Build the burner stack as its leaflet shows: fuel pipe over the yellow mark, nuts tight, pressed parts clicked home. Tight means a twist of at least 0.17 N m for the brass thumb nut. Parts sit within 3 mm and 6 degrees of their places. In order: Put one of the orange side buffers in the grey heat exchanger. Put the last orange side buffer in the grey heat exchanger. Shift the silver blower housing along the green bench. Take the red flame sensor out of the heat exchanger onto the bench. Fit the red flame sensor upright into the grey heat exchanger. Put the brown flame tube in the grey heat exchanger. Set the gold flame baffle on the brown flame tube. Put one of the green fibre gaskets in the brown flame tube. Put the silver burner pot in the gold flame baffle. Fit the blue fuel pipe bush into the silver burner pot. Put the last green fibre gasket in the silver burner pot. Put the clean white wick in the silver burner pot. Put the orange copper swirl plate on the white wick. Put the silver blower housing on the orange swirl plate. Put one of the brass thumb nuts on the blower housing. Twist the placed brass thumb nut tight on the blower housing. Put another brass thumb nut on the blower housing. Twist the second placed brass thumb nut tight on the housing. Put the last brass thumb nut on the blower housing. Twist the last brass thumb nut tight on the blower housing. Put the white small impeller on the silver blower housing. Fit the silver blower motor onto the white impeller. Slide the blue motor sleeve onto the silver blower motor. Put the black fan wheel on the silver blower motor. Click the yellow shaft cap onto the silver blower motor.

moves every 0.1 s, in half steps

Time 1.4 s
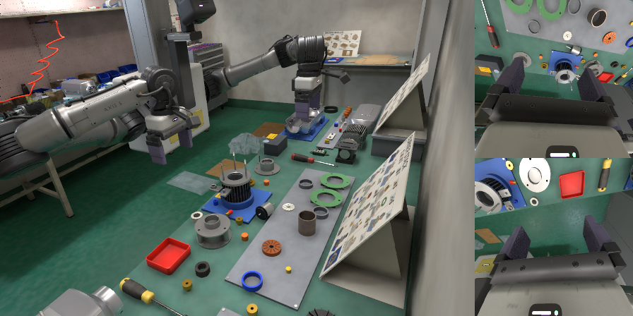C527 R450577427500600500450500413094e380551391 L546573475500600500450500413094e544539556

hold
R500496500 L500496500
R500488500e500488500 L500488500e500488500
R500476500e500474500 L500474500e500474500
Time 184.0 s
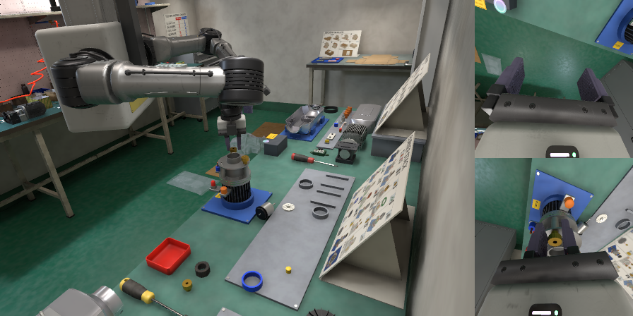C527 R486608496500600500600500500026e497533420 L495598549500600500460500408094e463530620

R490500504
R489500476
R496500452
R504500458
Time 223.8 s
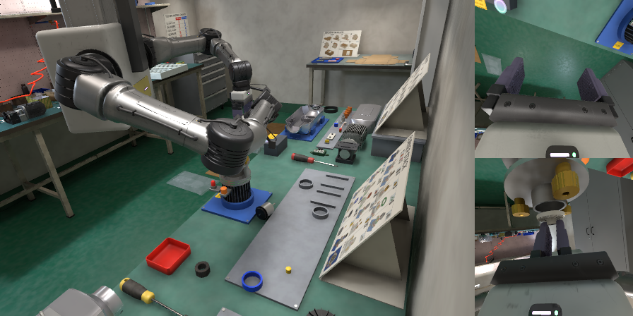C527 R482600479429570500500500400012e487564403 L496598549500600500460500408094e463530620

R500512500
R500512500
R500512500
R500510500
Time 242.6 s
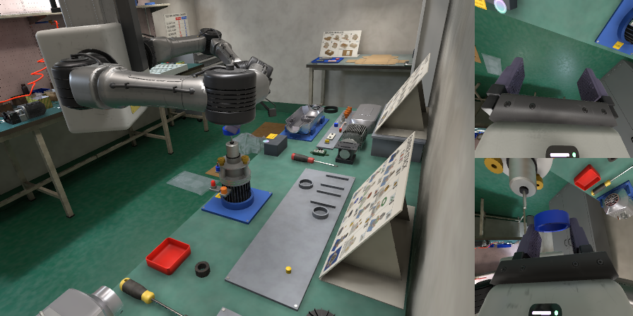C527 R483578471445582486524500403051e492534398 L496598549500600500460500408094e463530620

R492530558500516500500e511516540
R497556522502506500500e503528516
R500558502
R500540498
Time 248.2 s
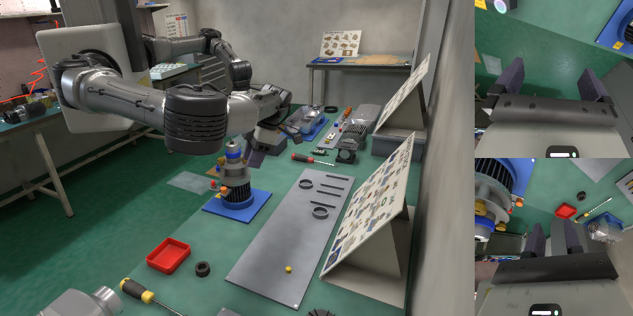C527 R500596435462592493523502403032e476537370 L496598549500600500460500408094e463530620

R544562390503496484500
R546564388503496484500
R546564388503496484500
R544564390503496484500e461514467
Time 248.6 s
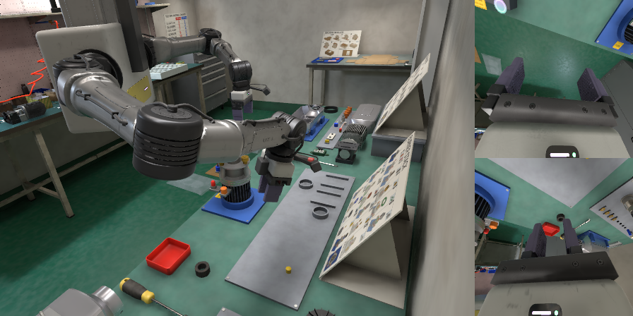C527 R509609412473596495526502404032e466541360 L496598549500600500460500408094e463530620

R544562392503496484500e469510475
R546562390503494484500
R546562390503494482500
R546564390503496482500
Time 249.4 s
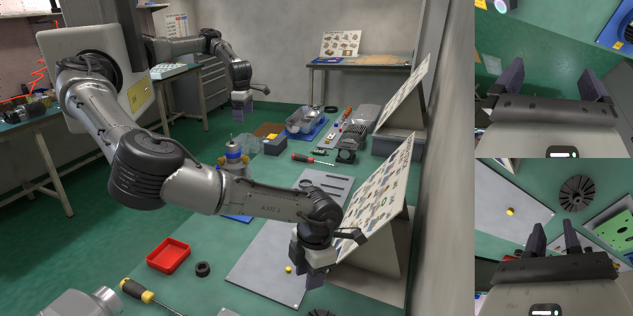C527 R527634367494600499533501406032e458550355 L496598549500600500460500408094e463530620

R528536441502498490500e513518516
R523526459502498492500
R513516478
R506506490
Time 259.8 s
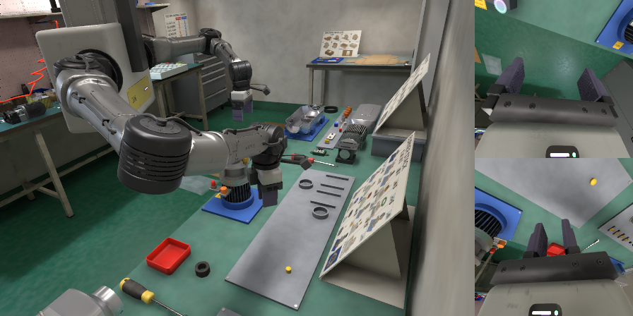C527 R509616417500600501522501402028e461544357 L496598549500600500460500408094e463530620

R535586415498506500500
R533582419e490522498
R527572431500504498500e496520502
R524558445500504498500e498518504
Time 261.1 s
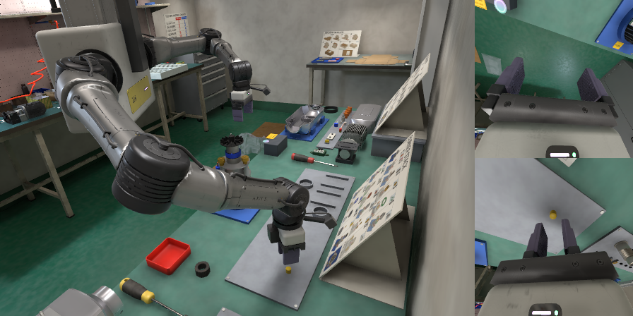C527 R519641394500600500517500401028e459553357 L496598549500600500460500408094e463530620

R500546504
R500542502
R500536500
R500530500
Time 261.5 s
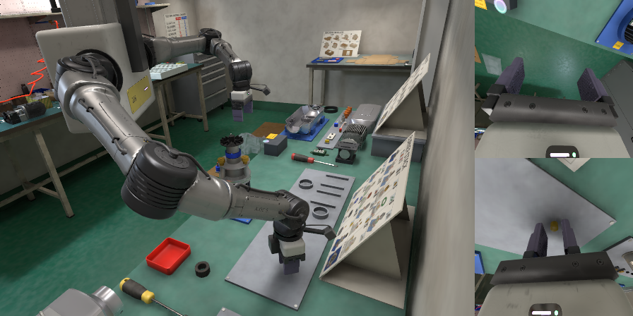C527 R519650395500600500517500401028e461558360 L496598549500600500460500408094e463530620

R500518500
hold
hold
R500498500500500500472
hold
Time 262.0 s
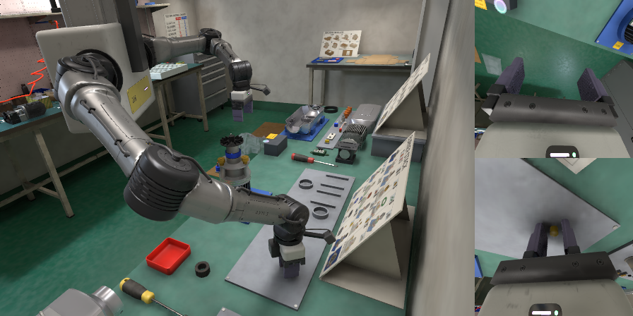C527 R519652395500600500517500401028e461559361 L496598549500600500460500408094e463530620

hold
hold
hold
hold
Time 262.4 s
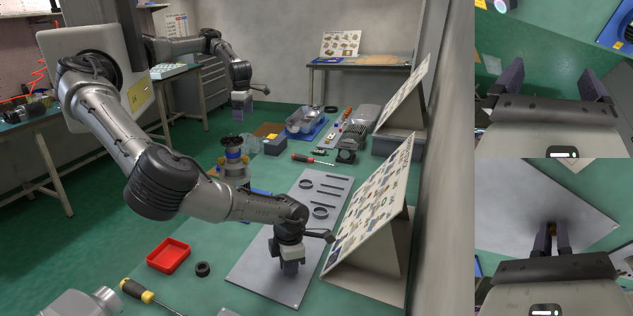C527 R519652395500600500517500401013e461559361 L496598549500600500460500408094e463530620

hold
hold
R500478500
R498452504e495470484
R491424522500502500500e493456478
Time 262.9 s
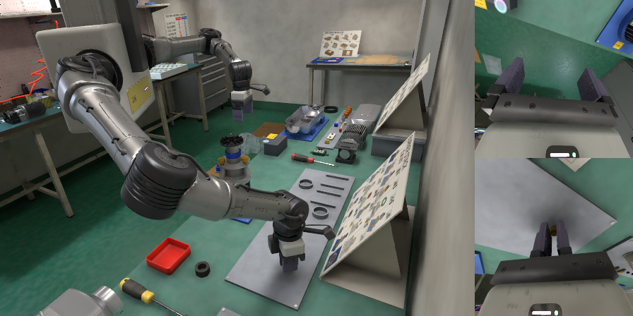C527 R518647395500600500517500401013e460556360 L495598549500600500460500408094e463530620

R482410545
R473410573500504500500
R465418589500506500500
R462424599500506502500
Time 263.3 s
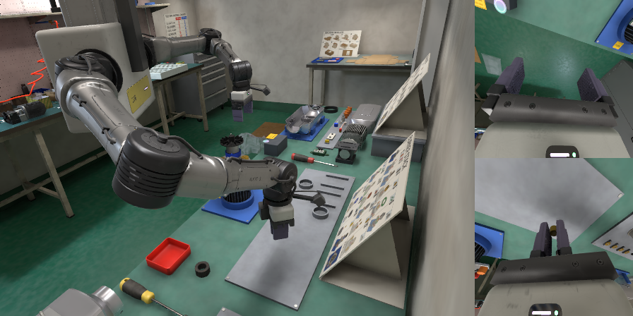C527 R513630408501600500514500401013e460549357 L495598549500600500460500408094e463530620

R462424599500506502500e527478515
R462424601502506500500e533476521
R462426601500506500500
R460428602500506502500
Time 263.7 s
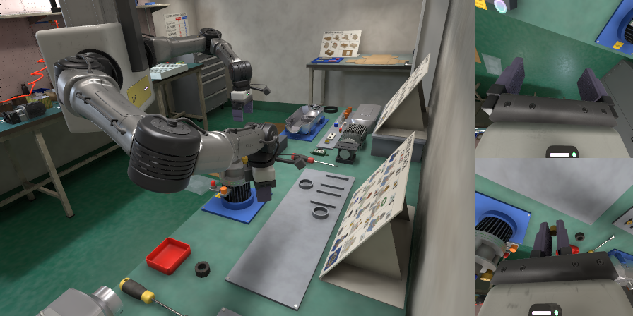C527 R505614429501600500510500400013e466545361 L496598549500600500460500408094e463530620

R462426601500506502500
R462426599
R462426599500504500500
R462428599500506500500e559470568
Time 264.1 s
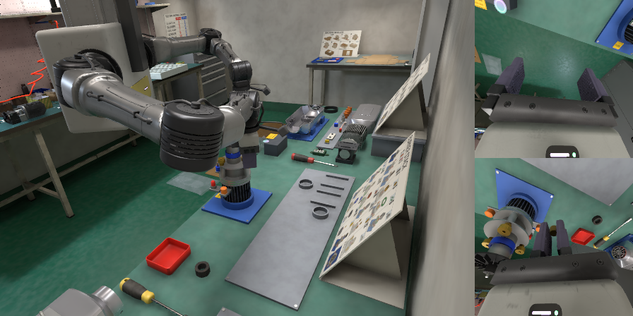C527 R497599449500600500506500400013e477542371 L496598549500600500460500408094e463530620

R462428599500506500500
R462428597502506500500
R461432595502506500500
R465448585
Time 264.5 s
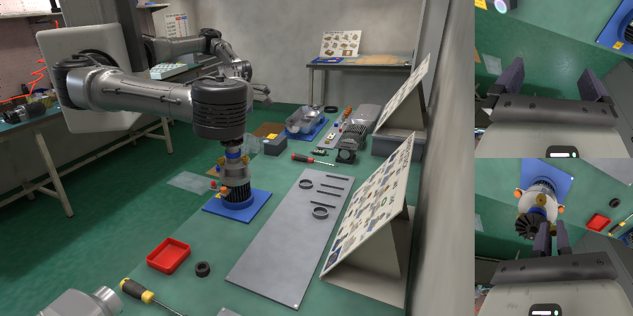C527 R489584469501600500501500400013e488535388 L496598549500600500460500408094e463530620

R473468571500504502500
R485496541
R495520516
R498522500
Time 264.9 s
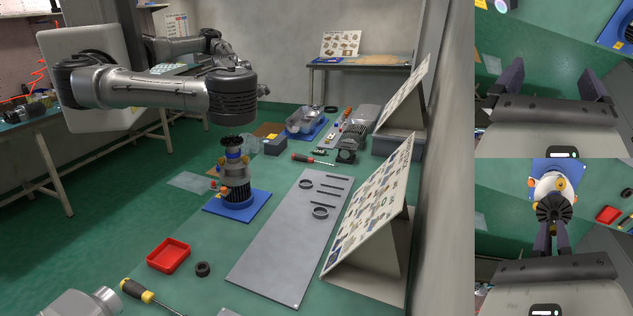C527 R486582479500600500500500400013e492535398 L496598549500600500460500408094e463530620

hold
hold
hold
R500502500
R500506500
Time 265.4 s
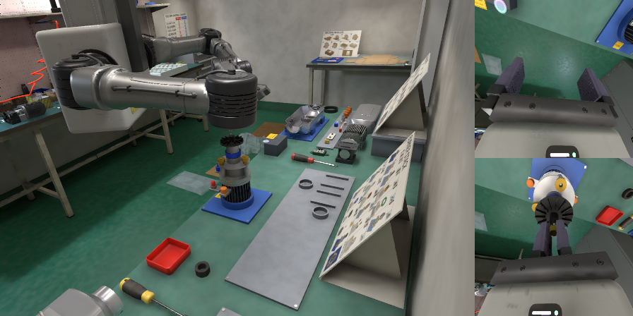C527 R485583479500600500500500400013e492536398 L496598549500600500460500408094e463530620

R500508500
R500510500
R500510500
R500512500
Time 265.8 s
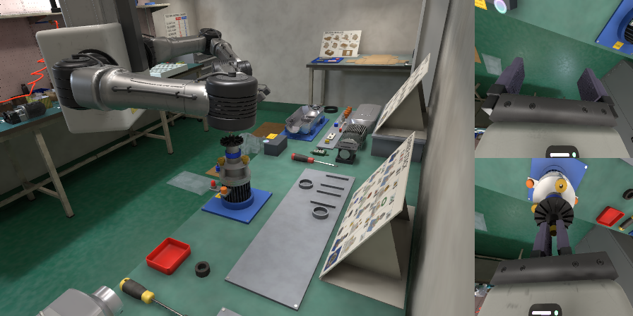C527 R485585479500600500500500400013e492537398 L496598549500600500460500408094e463530620

R500510500
R500510500
R500510500
R500512500
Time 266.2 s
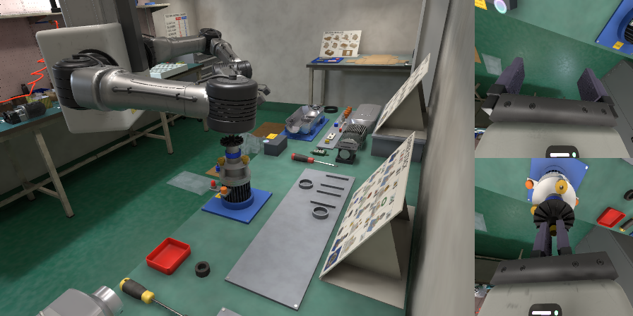C527 R485587479500600500500500400013e492539398 L496598549500600500460500408094e463530620

R502512500
R502510500
R500514500
R502518500500500498500
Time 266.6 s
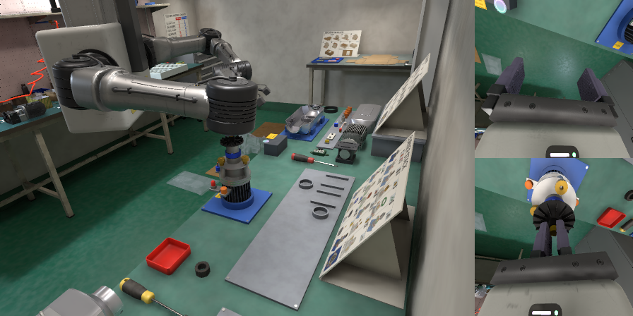C527 R485588479500600500500500400013e492539398 L495598549500600500460500408094e463530620

R502520500
hold
hold
R502510500
R502504500500500500510
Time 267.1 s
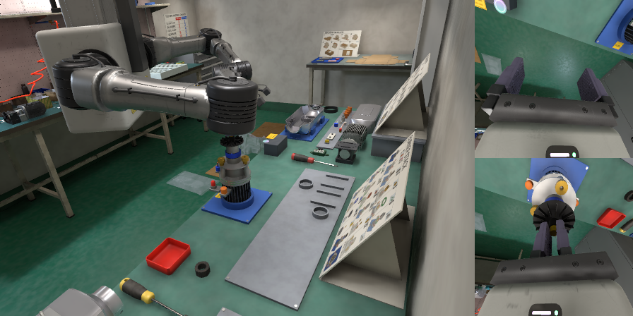C527 R485588479500600500500500400013e492539398 L496598549500600500460500408094e463530620

R502502500500500500506
hold
hold
R500500500
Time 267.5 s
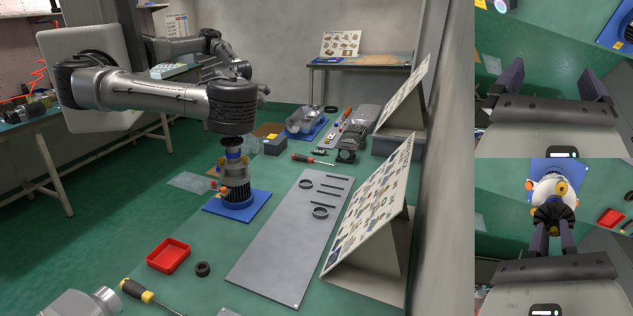C527 R486588479500600500500500400020e492539398 L496598549500600500460500408094e463530620

hold
R500496500
R498480500
R492460500e504468500
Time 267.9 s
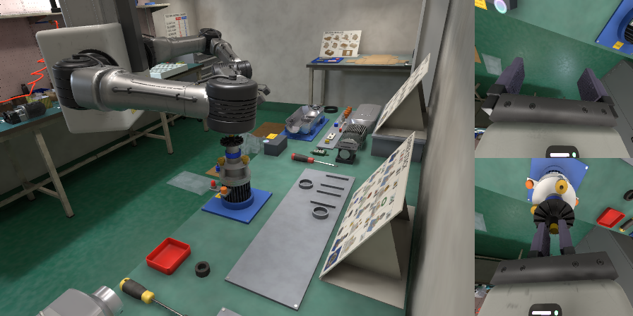C527 R485586479500600500500500400019e492539398 L496598549500600500460500408094e463530620

R464446499
R432442500500500500540
R412446501500500500540
R410454501500500500540
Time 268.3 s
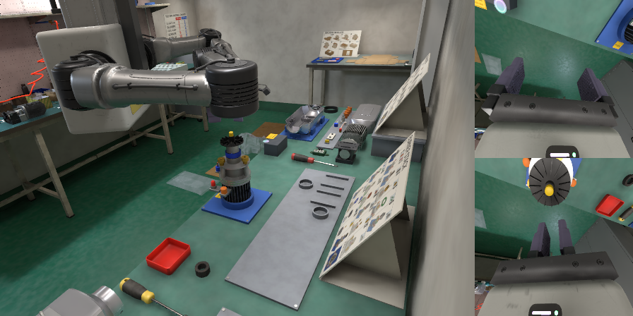C527 R471574479501600500500500400019e493531400 L495598549500600500460500408094e463531620

R422464499500500500540
R436472500500500502540
R454480500498500502540
R468486501498500500540
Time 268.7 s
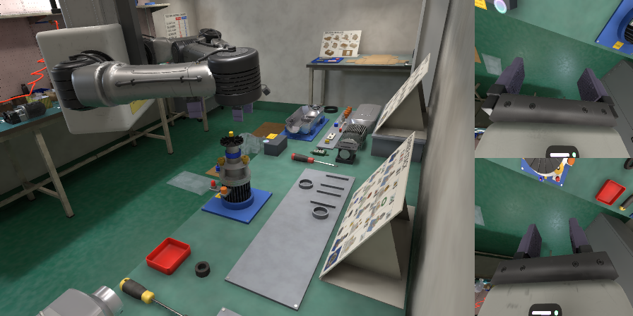C527 R459569479501600500500500400054e495527405 L495598549500600500460500408094e463531620

R484492501500500500540
R494498500500500500535
hold
hold
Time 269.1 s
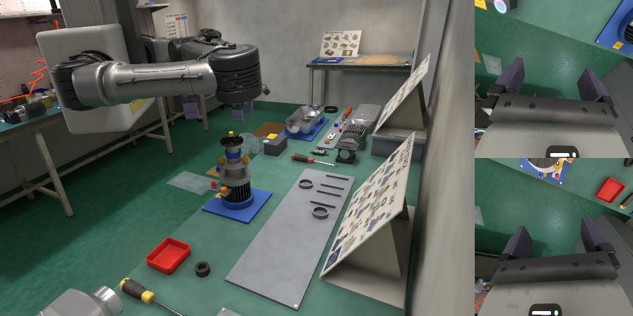C527 R458568479501600500500500400090e495526407 L496598549500600500460500408094e463531620

hold
hold
hold
hold
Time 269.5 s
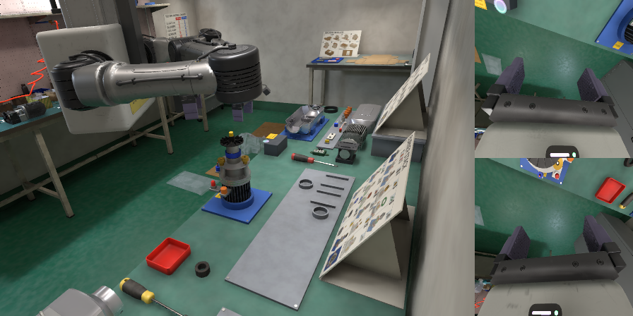C527 R458568479501600500500500400094e495526407 L496598549500600500460500408094e463531620

hold
hold
hold
hold
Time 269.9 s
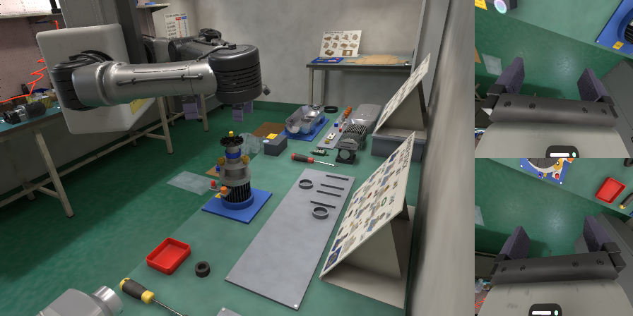C527 R458568479501600500500500400094e495526407 L496598549500600500460500408094e463531620

done
